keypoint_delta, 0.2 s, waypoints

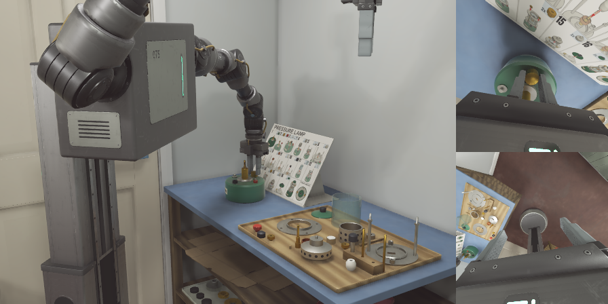R 242 32 907, 0 100 0, -28 0 -96, 110. L 96 544 1942, 0 100 0, 75 0 -66, 27. Base. Camera 639, 0 23 97, 100 2 0

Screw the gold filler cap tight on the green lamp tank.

R499500499501500500501501500 L500500499462499489539499512 B500500499
